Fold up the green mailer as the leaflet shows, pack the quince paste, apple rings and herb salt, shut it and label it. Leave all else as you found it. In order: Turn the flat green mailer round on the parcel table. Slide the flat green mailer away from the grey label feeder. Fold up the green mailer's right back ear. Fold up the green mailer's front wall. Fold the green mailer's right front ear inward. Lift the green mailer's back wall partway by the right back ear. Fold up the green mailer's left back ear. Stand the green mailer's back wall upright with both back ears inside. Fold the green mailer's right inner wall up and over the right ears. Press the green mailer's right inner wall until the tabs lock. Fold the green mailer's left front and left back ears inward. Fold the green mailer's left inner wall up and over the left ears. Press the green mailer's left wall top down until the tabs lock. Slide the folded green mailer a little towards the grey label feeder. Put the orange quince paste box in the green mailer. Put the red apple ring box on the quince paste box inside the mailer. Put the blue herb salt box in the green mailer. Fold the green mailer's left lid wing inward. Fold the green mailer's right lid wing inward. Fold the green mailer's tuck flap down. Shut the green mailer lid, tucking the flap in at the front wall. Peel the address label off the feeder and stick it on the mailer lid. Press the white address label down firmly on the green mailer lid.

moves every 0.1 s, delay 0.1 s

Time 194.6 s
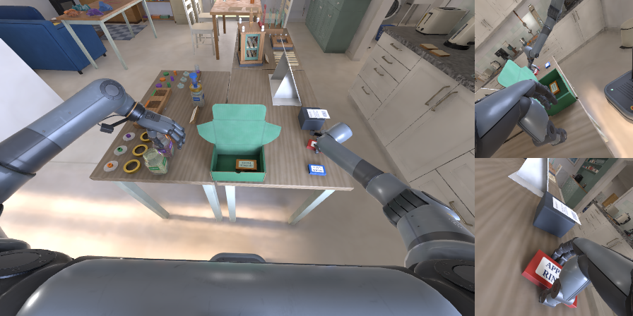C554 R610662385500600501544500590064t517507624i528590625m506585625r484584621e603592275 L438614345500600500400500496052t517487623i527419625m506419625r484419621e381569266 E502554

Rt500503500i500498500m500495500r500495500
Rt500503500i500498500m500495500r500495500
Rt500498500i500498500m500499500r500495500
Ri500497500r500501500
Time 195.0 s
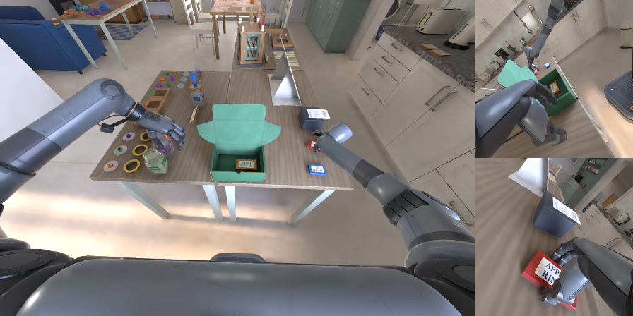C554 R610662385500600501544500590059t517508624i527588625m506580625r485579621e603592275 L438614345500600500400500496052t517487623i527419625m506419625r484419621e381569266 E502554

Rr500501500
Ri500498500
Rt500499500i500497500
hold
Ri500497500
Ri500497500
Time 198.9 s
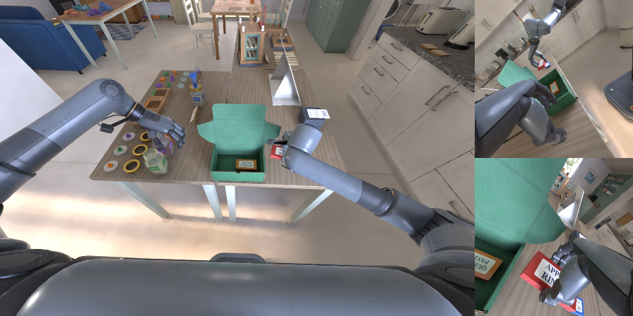C554 R545631350500600500521500598053t517507624i526576625m506577625r485577621e606595267 L438614345500600500400500496052t517487623i527419625m506419625r484419621e381569266 E502554

R442505501500492500500e468513526
R443509506500491501500e465510527
R445513512500491501500e463507526
R450517515500492500500e464505523
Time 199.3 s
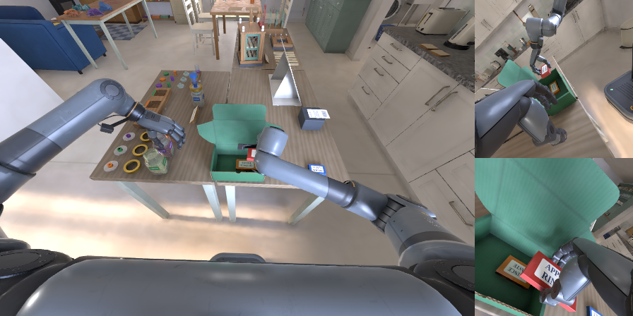C554 R520634351500600500509500600053t517507624i526576625m506577625r485577621e591599279 L438614345500600500400500496052t517487623i527419625m506419625r484419621e381569266 E502554

R468524511500495500500
R487532504500498501500
R499536500
R502535500
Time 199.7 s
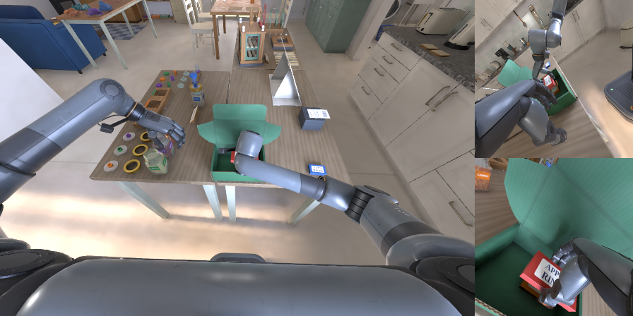C554 R508646355500600500503500600053t517507624i526576625m506577625r485577621e584602280 L438614345500600500400500496052t517487623i527419625m506419625r484419621e381569266 E502554

R502528500
R500519500t501509500i500495499
R499509500t500503500i500498500m500499500
R500503499t500499500i500501500m500501500r500501500
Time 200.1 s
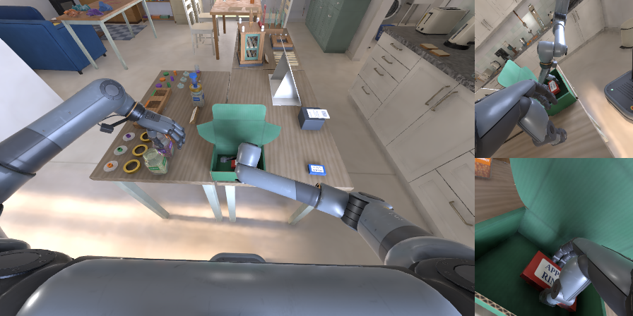C554 R508656355500600500503500600053t517507624i526576625m506577625r485577621e583604279 L438614345500600500400500496052t517487623i527419625m506419625r484419621e381569266 E502554

Rt500499500i500501500m500502500r500502500
Rt500498500i500502500m500502500r500503500
Rt500498500i500502500m500503500r500503500
Rt500495500i501507500m500507500r499507500
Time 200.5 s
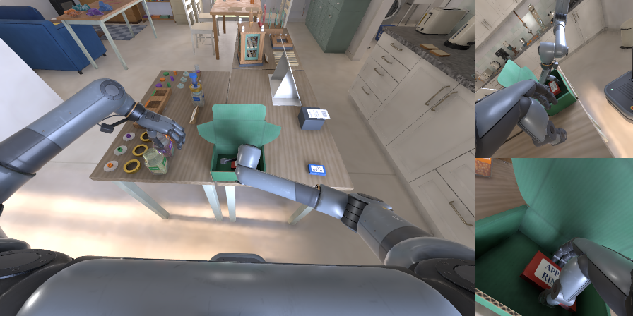C554 R508657355500600500503500600057t517505624i526578625m506579625r485579621e583604278 L438614345500600500400500496052t517487623i527419625m506419625r484419621e381569266 E502554

Rt500496500i501510500m500510500r499509500
Rt500499500m500507500
Rt500502500
Rt500504500
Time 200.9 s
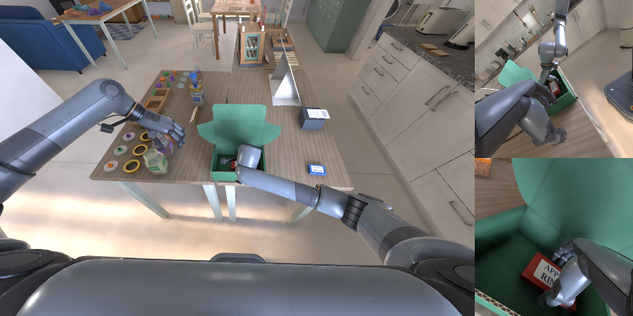C554 R508657355500600500503500600071t516500624i527588625m506588625r484587621e583604278 L438614345500600500400500496052t517487623i527419625m506419625r484419621e381569266 E502554

hold
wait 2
R500498500
R500486500e503494505
R500472500
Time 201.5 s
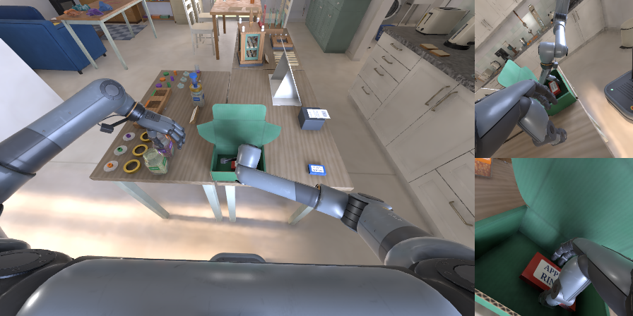C554 R508654355500600500503500600068t516504624i527589625m506588625r484588621e583604279 L438614345500600500400500496052t517487623i527419625m506419625r484419621e381569266 E502554

R500459500
R501454500
R501468500
hold
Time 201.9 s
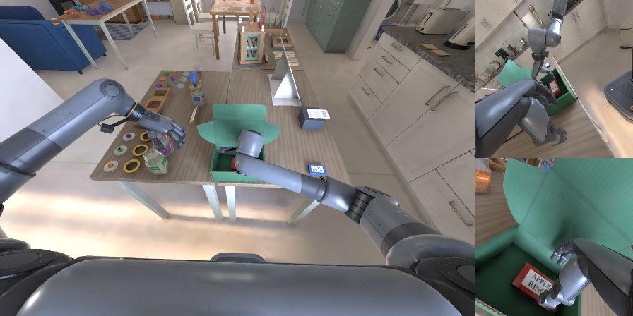C554 R508638355499600500503500600068t516504624i527589625m506588625r484588621e585600282 L438614345500600500400500496052t517487623i527419625m506419625r484419621e381569266 E502554

R500499500
hold
hold
hold
R516492482500487500500t500498500i500502500m500503500r500503500e531491488
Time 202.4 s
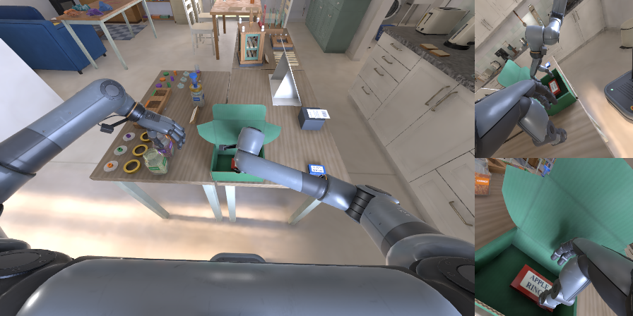C554 R508638355500600500503500600068t516504624i527589625m506588625r484588621e585600282 L438614345500600500400500496052t517487623i527419625m506419625r484419621e381569266 E502554

R535485466500473500500t500497500i500504500m500504500r500504500
R551486469500469500500t500496500i500504500m500505500r500505500
R559491480500469500500i500503500
R562496492499469499500t500496500i500504500m500504500r500504500
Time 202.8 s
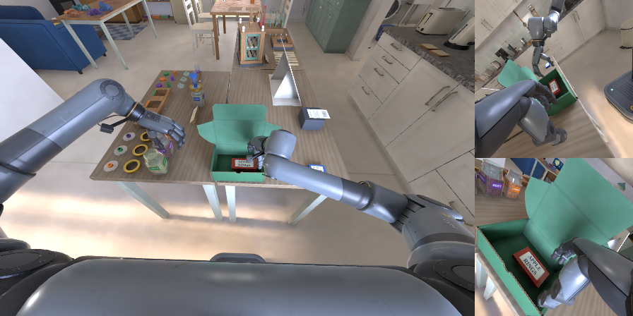C554 R524633344500600500468500595075t516501624i528593625m506593625r483593621e604593273 L438614345500600500400500496052t517487623i527419625m506419625r484419621e381569266 E502554

R562500502499470499500t500496500m500503500r500503500
R560503507499471500500t501496500i500504500m500504500r500504500
R559504509499473500500
R559505510500475500500t500496500i500504500m500505500r500504500
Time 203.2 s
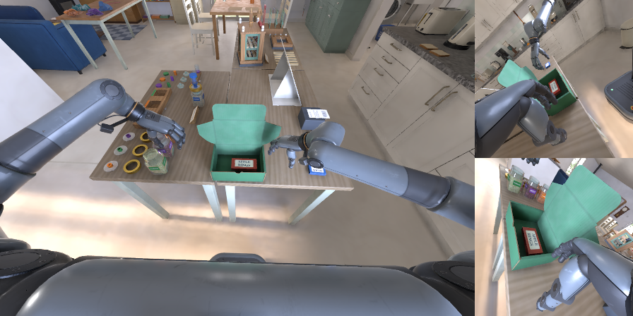C554 R553634345501600500427501568085t517496624i528598625m506598625r483598621e624566260 L438614345500600500400500496052t517487623i527419625m506419625r484419621e381569266 E502554

R559507509500476500500t500498500i500502500m500502500r500501500
R558510507499475500500t500496499i500504499m500505499r500505500
R558512506499474501500t500499500i500502500m500501500r500502500
R559513502500474501500t500495499i500505499m500505500r499506500
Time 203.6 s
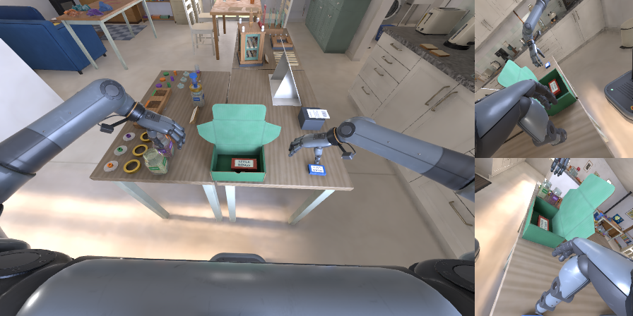C554 R575637348501600500409500542093t517492623i529601625m506602625r483601621e625562260 L438614345500600500400500496052t517487623i527419625m506419625r484419621e381569266 E502554

R560515498500474500500
R545512496499481500500
R520506497499491500500
hold
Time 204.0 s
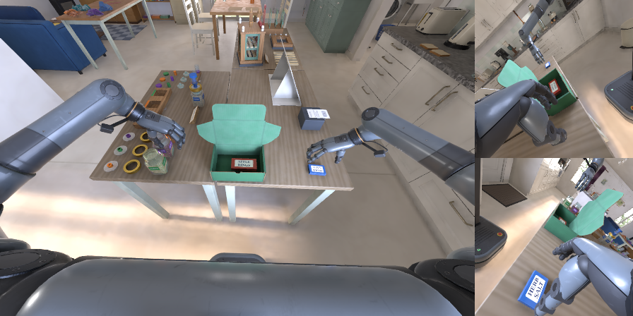C554 R596642347499600500401499512096t517488622i529605624m506605625r482606621e622568264 L438614345500600500400500496052t517487623i527419625m506419625r484419621e380569266 E502554

hold
R499500500
hold
R501511500
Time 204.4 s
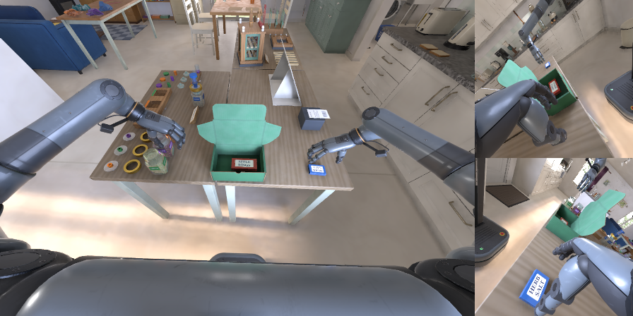C554 R597642347500600500401500511096t517488622i529605624m506605625r482606621e622568265 L438614345500600500400500496052t517487623i527419625m506419625r484419621e381569266 E502554

R502527499
R502536499500501500500
R501535500t500503501i500497501m500498500r500497500e492514507
R500527500
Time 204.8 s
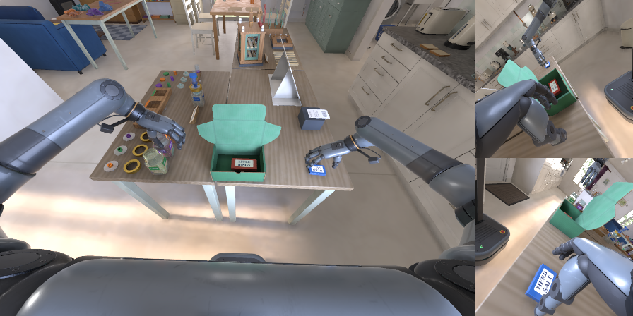C554 R597653347499600500401499512096t517488622i529605624m506605625r482606621e620573266 L438614345500600500400500496052t517487623i527419625m506419625r484419621e381569266 E502554

R500517500t500504501i500499500m500500499r500500499
R500511499t500504501i500497500m500496500r500497500
R500509499t500506501i500497500m500499500r500496500
R500507500t500501500m500497500r500497500
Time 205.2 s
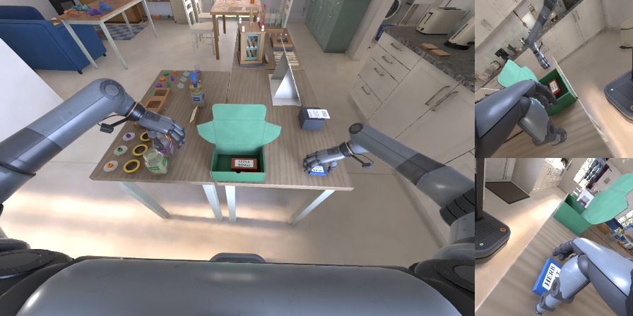C554 R597661347500600500401500512092t517493624i529601625m506602624r482603621e617576268 L438614345500600500400500496052t517487623i527419625m506419625r484419621e381569266 E502554

Rm500498500r500498500
hold
Rt500503500i500496500m500497500r500497500
Rt500505500i499495500m500495500r500495500
Rt500505500i500495500m500495500
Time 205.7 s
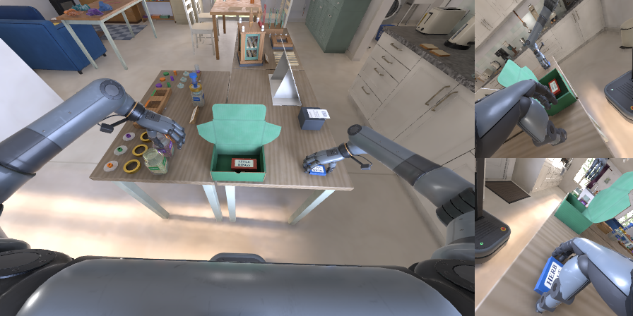C554 R597662347500600500401500512085t517496624i528597625m506599624r483598621e617577268 L438614345500600500400500496052t517487623i527419625m506419625r484419621e381569266 E502554

Rt500505500i500495500m500495500r500495500
Rt500505500i500495500m500495500r500495500
Rt500505500i500495500m500495500r500495500
Rt499500500i500499500m500495500r500495500
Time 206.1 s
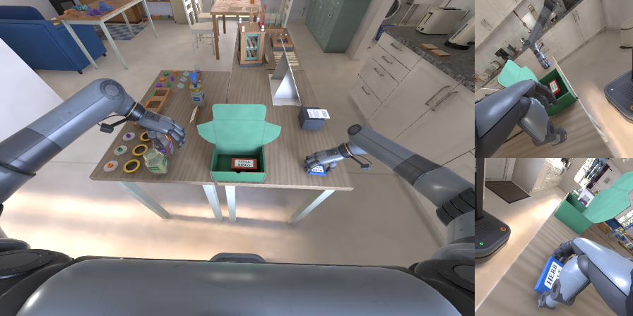C554 R597662347500600500401500512074t517501624i528591625m506593624r483593621e617577268 L438614345500600500400500496052t517487623i527419625m506419625r484419621e381569266 E502554

Rt500499500m500495500r500495500
Rt500504500i500498500m500500501r500499500
Rt500510500i500496500m500501500
Rt500514501i500494501m500499500
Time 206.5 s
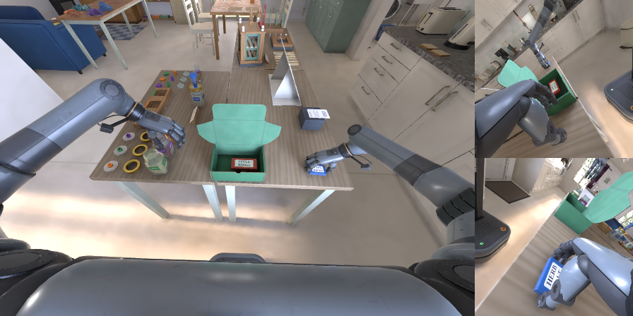C554 R597662347500600500401500512073t517500623i528590625m506589625r484589621e617577268 L438614345500600500400500496052t517487623i527419625m506419625r484419621e381569266 E502554

Rr500499500
R500498500i499492500m500496499
R500490500t501511500
R500479500m500496500
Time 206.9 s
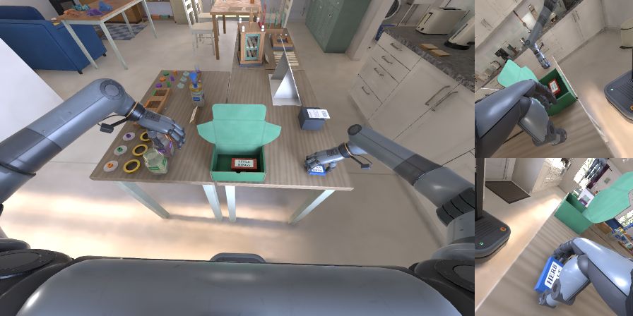C554 R597662347500600500401500512070t516504624i527590625m506591625r484590621e617577268 L438614345500600500400500496052t517487623i527419625m506419625r484419621e381569266 E502554

R501466500r500498500
R500461499
R500473499
hold
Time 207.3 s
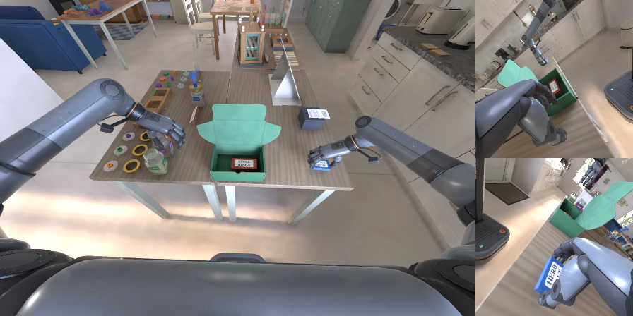C554 R597649347500600500401500512070t517503624i527589625m506590625r484590621e621571265 L438614345500600500400500496052t517487623i527419625m506419625r484419621e381569266 E502554

hold
hold
hold
R478489500500503500500e503492498
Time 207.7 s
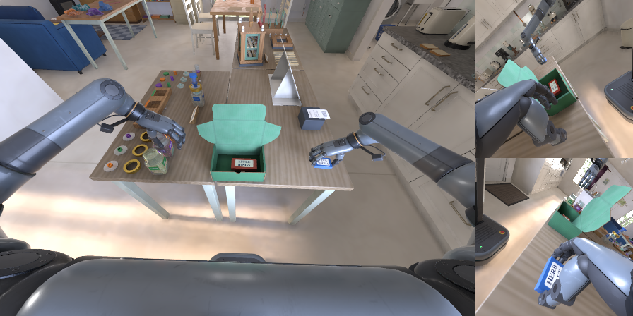C554 R597647347500600500401500512070t517503624i527589625m506590625r484590621e621570265 L438614345500600500400500496052t517487623i527419625m506419625r484419621e381569266 E502554

R455480501500506500500e505488495
R444478499500509499500e505488496
R443481497500511499500e504490497
R444483496501512500500e503491498
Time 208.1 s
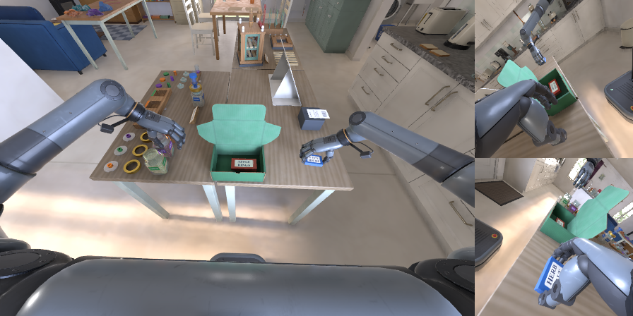C554 R579640347501600500403501522070t517503624i527589625m506590625r484590621e623565263 L438614345500600500400500496052t517487623i527419625m506419625r484419621e381569266 E502554

R444486496501513501500
R444488495500515501500
R442489495500517501500
R441490496500519501500
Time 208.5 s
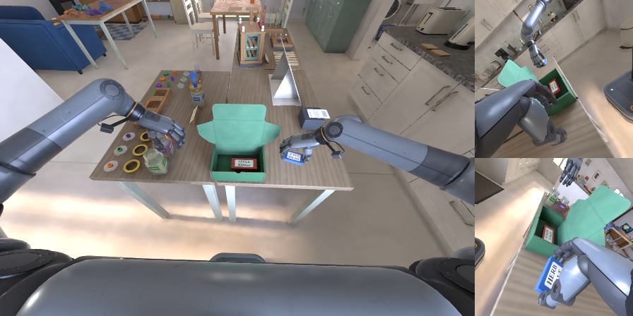C554 R558635346501600500408501539070t517503624i527589625m506590625r484590621e623564264 L438614345500600500400500496052t517487623i527419625m506419625r484419621e381569266 E502554

R441491497501521501500
R441494497501523500500
R443496498500524500500
R442498500500526501500
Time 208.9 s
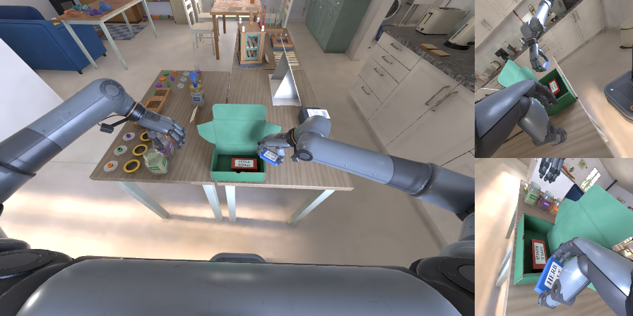C554 R532631344500600500424500564070t517503624i527589625m506590625r484590621e618573270 L438614345500600500400500496052t517487623i527419625m506419625r484419621e381569266 E502554

R441500503501528501500
R443503507501529500500
R444506510500530500500t502512500
R448510516500531500500
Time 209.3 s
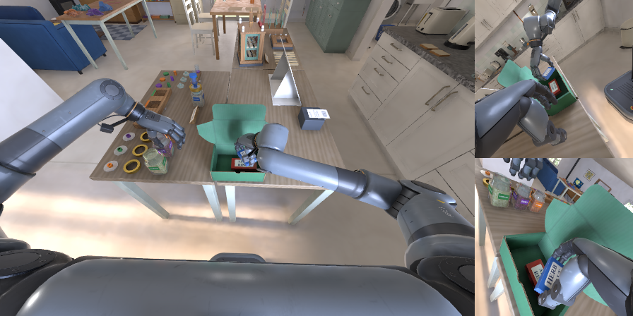C554 R504631346499600500460500591070t517503624i527589625m506590625r484590621e591594284 L438614345500600500400500496052t517487623i527419625m506419625r484419621e381569266 E502554

R456515520500530499500
R468522519500524499500
R481528516501517500500
R493533510501510500500e481505499
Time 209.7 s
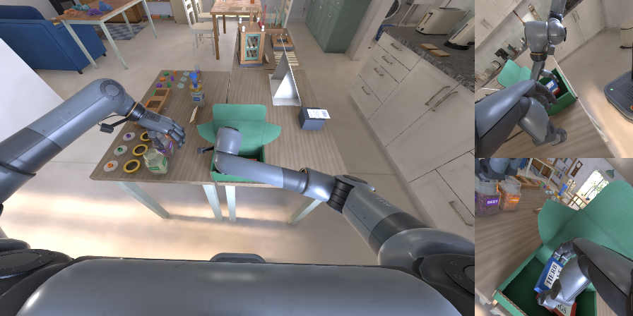C554 R488637353500600500494500600070t518503624i527589625m506590625r484589621e572599289 L438614345500600500400500496052t517487623i527419625m506419625r484419621e381569266 E502554

R500537504e493505496
R503538501e497507494
R502537500e496508493
R501529500e496506495
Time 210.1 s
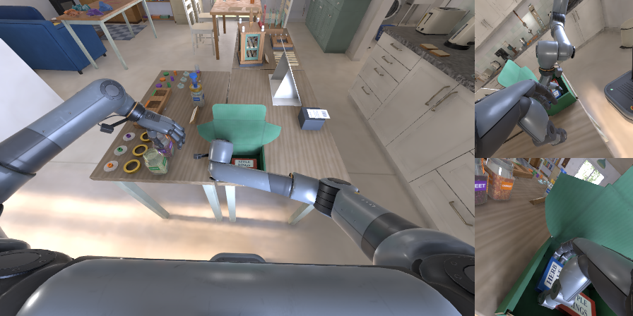C554 R485654355500600501503499600070t518503624i527589625m506590625r484589621e565602287 L438614345500600500400500496052t517487623i527419625m506419625r484419621e381569266 E502554

R500519500t500509500i500495500m500498499
R501509499t500503500i500498500m500499500r500499500
R501503499t500499500i500501500m500501500r500501500
R501500500t500499500i500501500m500501500r500502500
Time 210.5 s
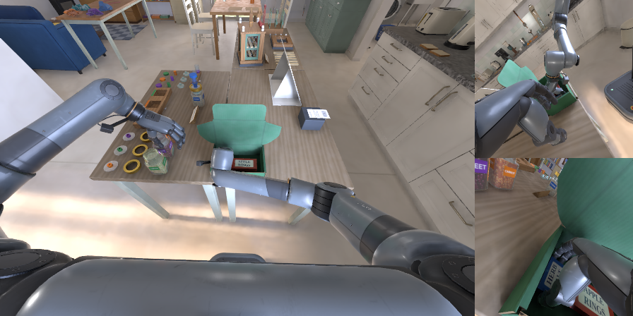C554 R486661355500600501503499600071t518502623i527590624m506590624r484589621e564604286 L438614345500600500400500496052t517487623i527419625m506419625r484419621e381569266 E502554

Rt500499500i500502500m500502500r500503500
Rt500498500i500502500m500503500r500503500
Rt500495500i501506500m500506500r500505500
Rt500495500i501506500m500506500r499506500
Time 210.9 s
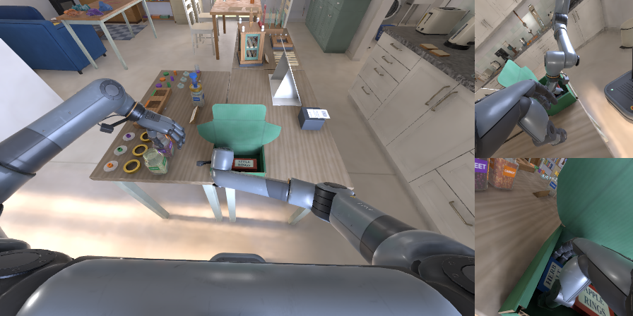C554 R486661355500600501503499600075t517500623i528592624m506592625r483592621e564604286 L438614345500600500400500496052t517487623i527419625m506419625r484419621e381569266 E502554

Rm500504500
Rr500502500
R500498500
R500490500
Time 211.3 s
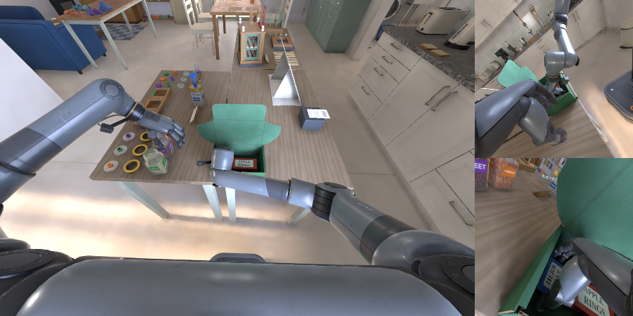C554 R486661355500600501503499600086t517495623i528598624m506598625r483598621e564604286 L438614345500600500400500496052t517487623i527419625m506419625r484419621e381569266 E502554

R500481500
R500470500
R501462500
R500457500e505489510
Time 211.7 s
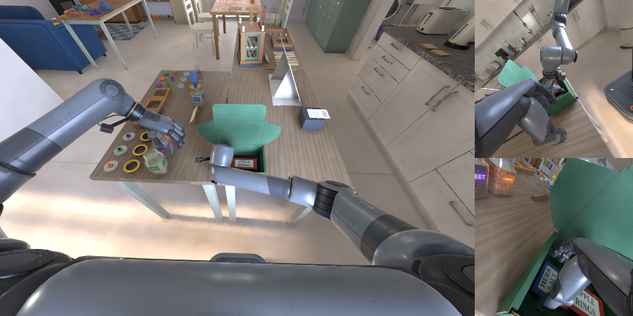C554 R486651355500600501503499600086t517495623i528598624m506598625r483598621e566602288 L438614345500600500400500496052t517487623i527419625m506419625r484419621e381569266 E502554

R500460499e503488510
R500475500
R500491500
hold
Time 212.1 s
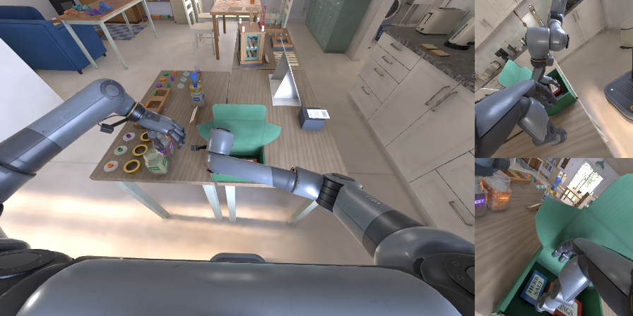C554 R486638355500600501503499600086t517495623i528598624m506598625r483598621e567599291 L438614345500600500400500496052t517487623i527419625m506419625r484419621e381569266 E502554

R500500500
hold
hold
R513484487500500502500t500503501i500498501r500497500 L502501511495489497500
R525467475500500503500t500508501i500496501m500498500r501494500 L504502523491478494500
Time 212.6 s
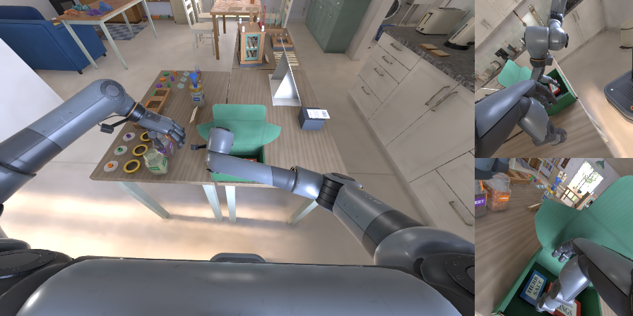C554 R486637355500600500503500600086t517496623i528598624m506598625r483598621e569599290 L438614345501600499400501494052t517487623i527419625m506419625r484419621e381569267 E502554

R531458475500500504500t499505500i499495500m500495500r500496500 L506502527489474493500
R532454481499500504500t499503500r500495500e530495493 L506503526489473494500
R531452488499500504500t500503500i500497500m500495500e526491497 L505503527489473494500
R529451493500500503500t500504500i500496500m500495500r500495500e522490499 L504504527489473493500
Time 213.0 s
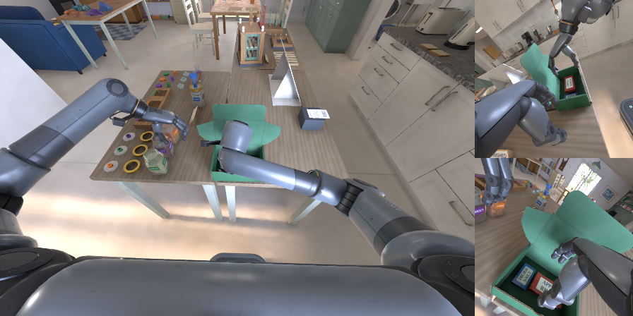C554 R497621346494600501503499600075t517501624i528592625m506594625r483593621e580599286 L440615355512598486408506461052t517487623i527419625m506419625r484419621e384572271 E502554

R529450499500500503500i500496500m500495500r500496500 L504503527489473493500
R530450504499500504500t500503500i500496500m500495500r500495500 L504504525489473493500
R530451509499500504500t500503500i500496500m500495500r500496500 L505503525490474494500
R531453514500500503500t500503500i500496500m500495500r500495500 L505504525490474494500
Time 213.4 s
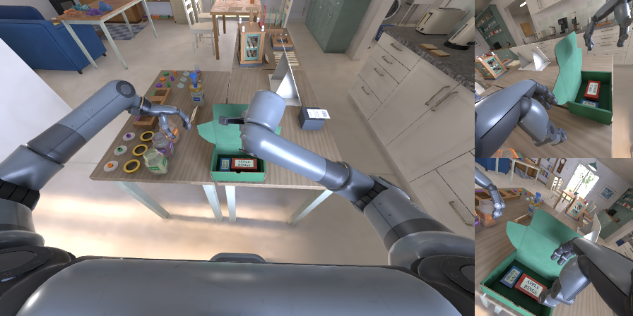C554 R509600345488599501503500600066t517505624i527588625m506588625r484587621e588594286 L443616366529593478432504427052t517487623i527419625m506419625r484419621e387574275 E502554

R530457521500500503500t500503500i500496500m500495500r500496500 L504503525490473493500
R531464528500500504500t500503500i500496500m500495500r500495500 L504504525489473493500
R529481537500500504500t500503500i500496500m500495500r500496500 L504504525489473493500
R525499540500500503500t500503500i500495500 L505503523490475494500
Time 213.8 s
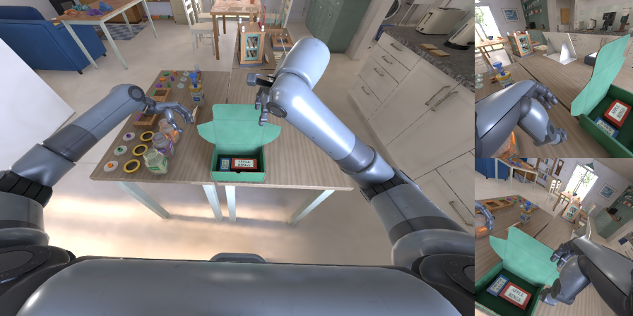C554 R524580356482598501503500600056t517509624i527582625m506581625r484580621e593587289 L446618378549585479470494405052t517487623i527419625m506419625r484419621e391576280 E502554

R516504527t500503500 L503502514494485497500
R506502510501500501500t500504500 L501501505498495499500
Rt500500499
Rt500504500i500497500m500499500
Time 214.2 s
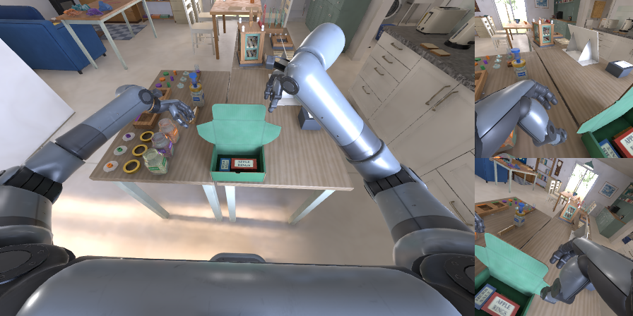C554 R529581365479598500502500600049t517513624i526578625m506578625r485579621e593587288 L447619383556581482488487402052t517487623i527419625m506419625r484419621e392577281 E502554

Rt500502500i500500499m500501500
Ri500501500m500501500
R500501501
R499501500
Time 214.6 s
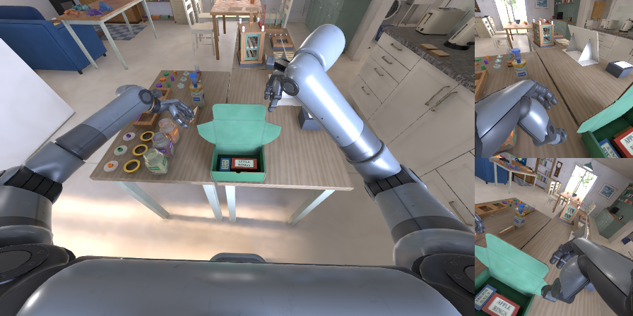C554 R529581365479598501502500600047t517515624i526578625m506579625r485579621e593587288 L447619384556581483488487402052t517487623i527419625m506419625r484419621e392577281 E502554

Rm500499500
hold
R500500500
hold
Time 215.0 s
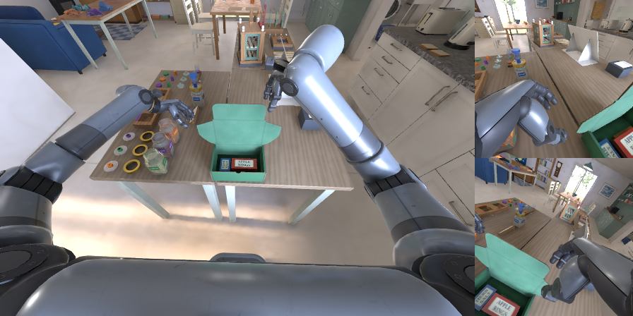C554 R529581365479598501503499600047t517515624i526579625m506578625r485579621e593587289 L447619384556581483488487402052t517487623i527419625m506419625r484419621e392577281 E502554

R489501504 L504504504
R470502511 L511511510
R456502518e473489522 L516516516
R451503520 L517518518500499500500
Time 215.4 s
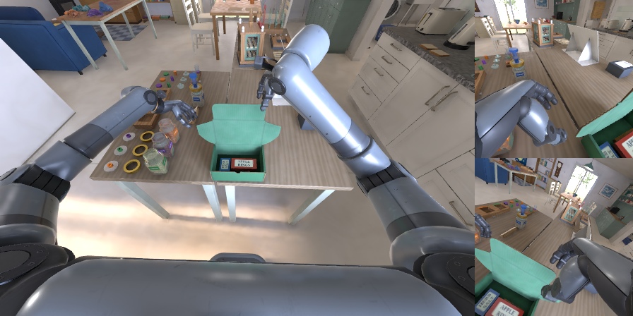C554 R518582370479598501502500600047t517515624i526579625m506578625r485579621e586585295 L451623388556581482488487402052t517487623i527419625m506419625r484419621e396579285 E502554

R461508516t500502500i500499500m500499500r500498500 L514514514
R478517508t500508499i500495499m500498499
R492524502t500505500i500495500m500496500r500495500 L502500500
R498528499t500506499
